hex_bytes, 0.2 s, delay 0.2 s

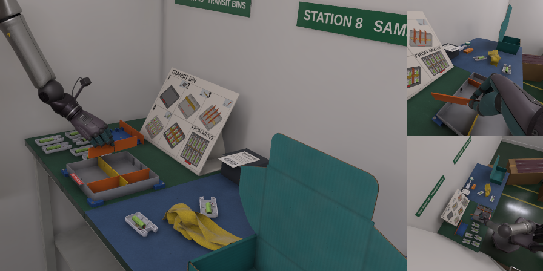R -275 546 1276, 39 85 36, 73 -5 -68, 0, tips 15 40 125, 16 54 126, 6 44 68, -10 41 61, -21 40 55. Base. Camera 651, 2 37 93, 100 -5 0

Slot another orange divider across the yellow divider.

79F86582B7D07F5853FF9800800800800800800800800800800800800800800800800800800
